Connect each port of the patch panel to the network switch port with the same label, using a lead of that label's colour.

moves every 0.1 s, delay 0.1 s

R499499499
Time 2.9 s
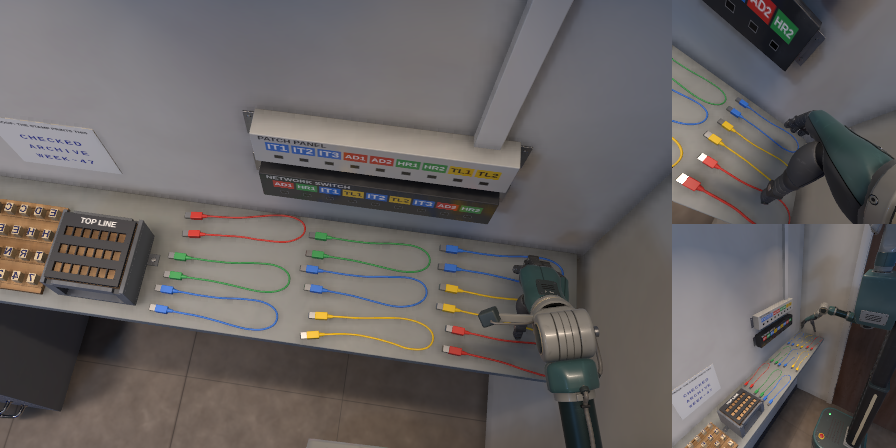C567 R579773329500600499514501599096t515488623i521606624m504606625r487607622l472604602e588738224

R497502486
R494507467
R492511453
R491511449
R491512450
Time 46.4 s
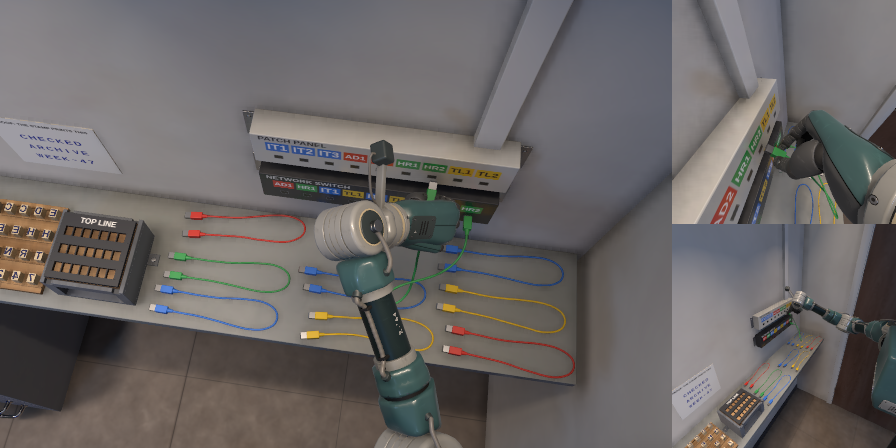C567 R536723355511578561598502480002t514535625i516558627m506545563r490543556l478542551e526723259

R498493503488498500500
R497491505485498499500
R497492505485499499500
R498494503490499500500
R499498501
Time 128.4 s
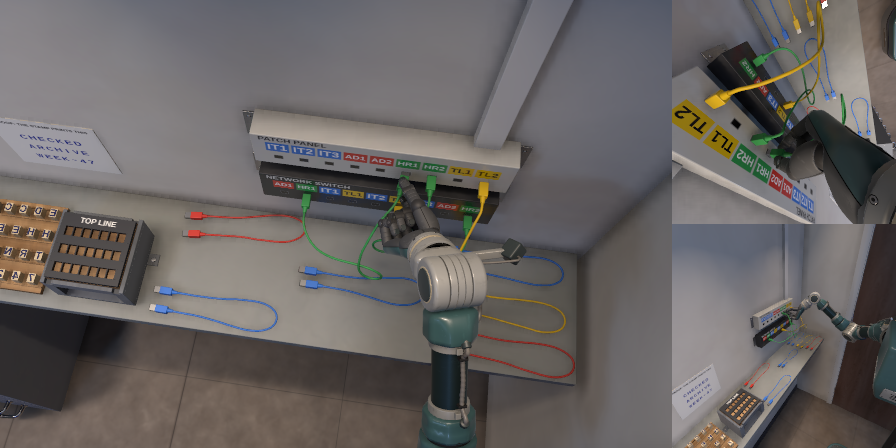C567 R525722358475508596497600491001t514535624i516557626m507546562r490543556l478542551e531741249

R500500504t503515495i503484494
R500500504t503516495i503482493
Rt503518494i503481492
R499499503i503480492
hold
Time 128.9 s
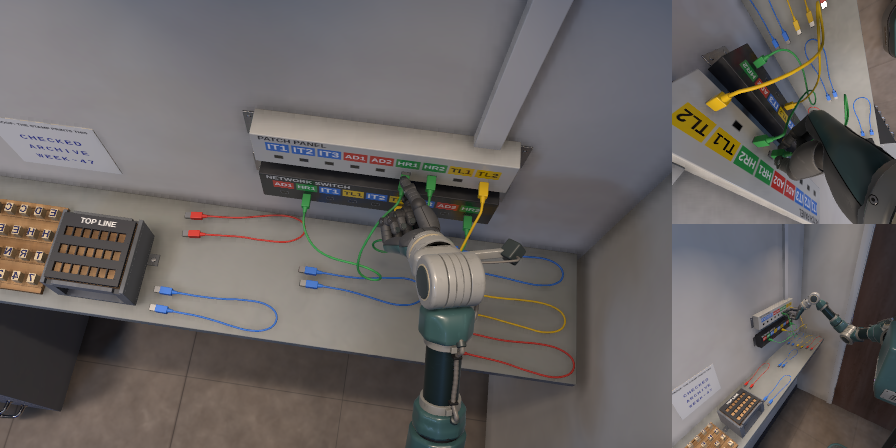C567 R526723359475508597497600491000t513536624i516557626m507546562r490543556l478542551e530742250

Rt504521493i504478491
R499499504499500500500t505526489i506472487
R500498506498500500500t505527488i506471486
R501498507498499500500
R500499508
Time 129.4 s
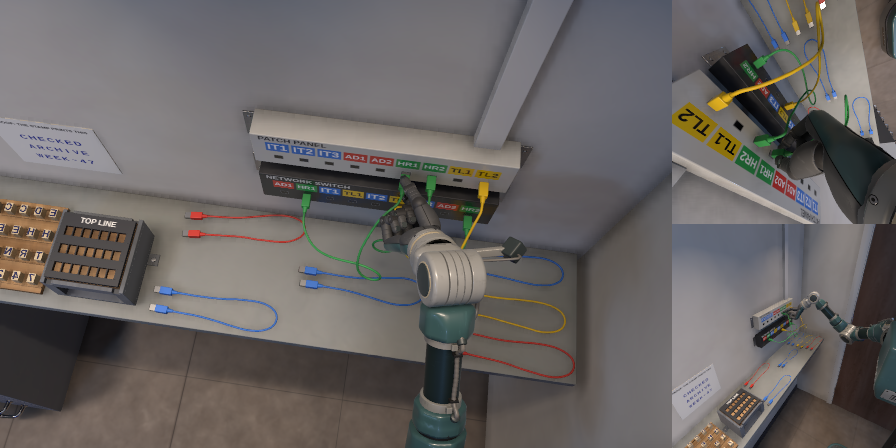C567 R526722359475510596496599489000t512537624i516557626m507546562r490543556l478542551e530740252

R499499509
R499499509
R499500509
R499500511
hold
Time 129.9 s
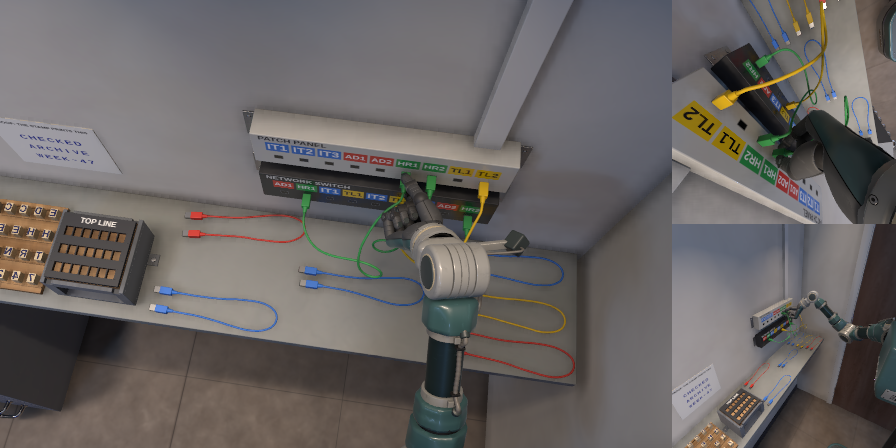C567 R527722360475511596496599488000t512538623i516558626m507546562r490543556l478542551e530739253

hold
hold
R499500504t506523491i505472487m500499501
R498499500t505512496i503484493m500499504r500499504l500499501
R498499500t503498500i500499498m500499508r500498508l501499504
R498499499t503492501i499506499m500499506r500499506l501498505
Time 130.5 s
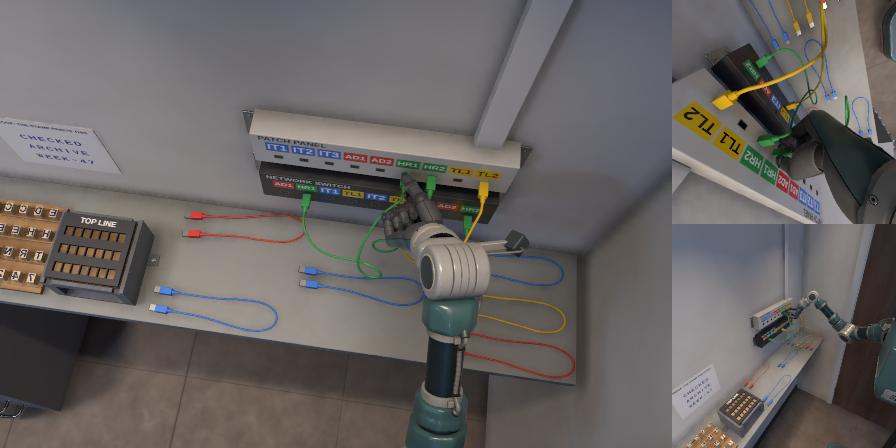C567 R526722360475510596496599488000t512538623i516559626m507544565r490542558l478542552e530740253

R499499493t503491501i499506499r500499504l500499503
R500498483t502493501i499506500m500500502r500500504l500500502
R500496469t500497500i499502500m500500502r500500504l500500502
R498495458t499500500m500500502r500500504e504514476
R495494450t500501500i500499500m499500502r500500501l500500502e493523480
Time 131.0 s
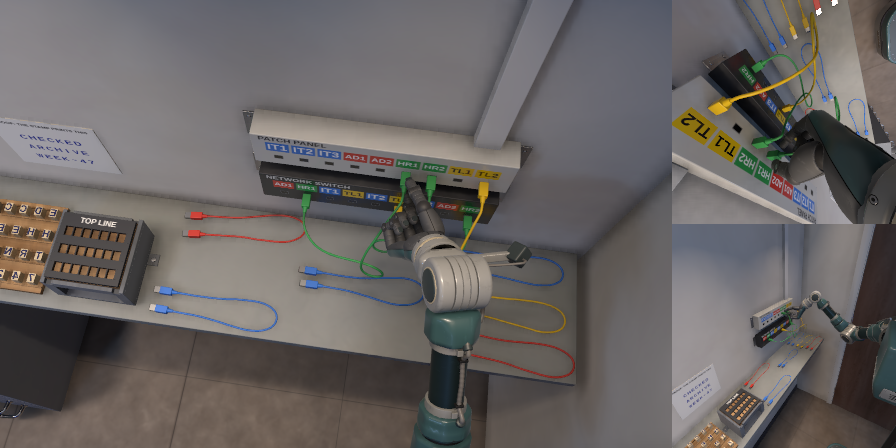C567 R527721352475510596496599489011t515528624i515565625m507544571r490541566l478540557e532743245

R493494447m499500502l500500501e485527485
R492493446r500500499e482526488
R492493449l500499501e483522490
R495496467m500500501e489513495
R497499488
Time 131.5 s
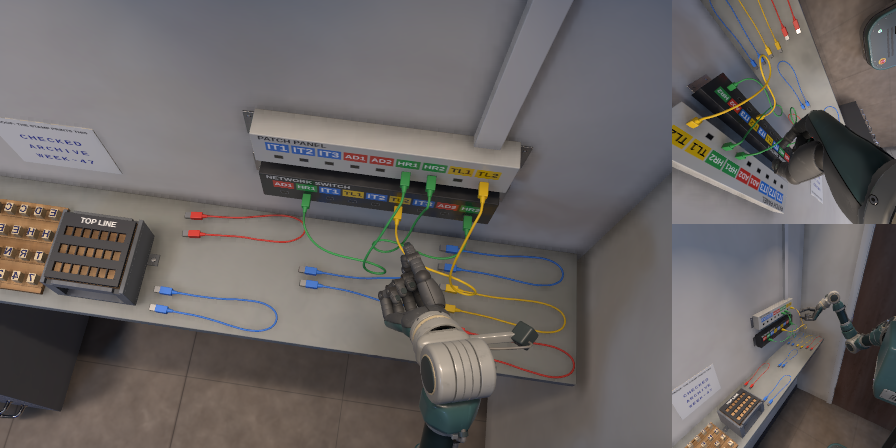C567 R525718325475510596496599489010t515529625i515564625m506544573r490540566l478540559e525755238

Rl501500501
hold
hold
hold
R499499498
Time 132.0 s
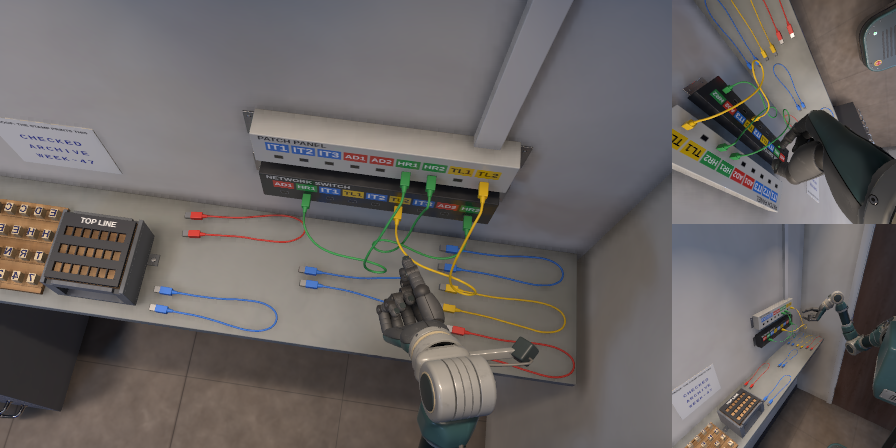C567 R524718324475510596496599488010t515529625i515564625m506543574r490540566l479539560e525755239

hold
B500508500
B500523500
B500540500
B500551501
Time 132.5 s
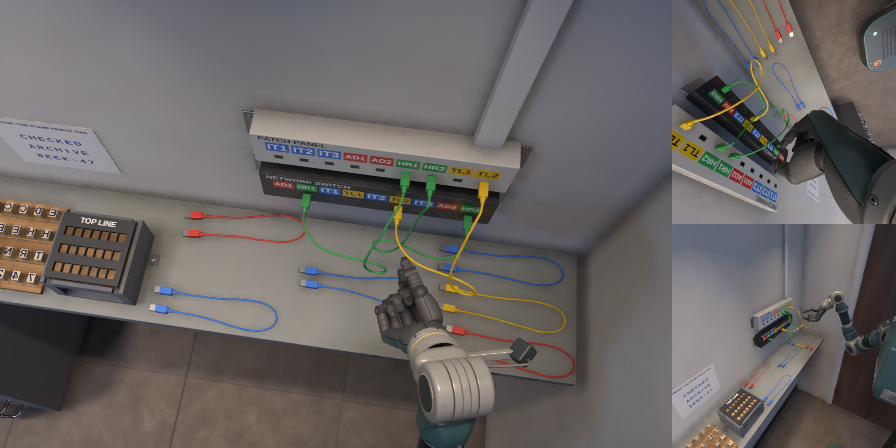C567 R520719324475510596496599488010t515529625i515564625m506543574r490540566l479539560e516755240

B500557501
B500556501
B500549501
B500537501
B500522500
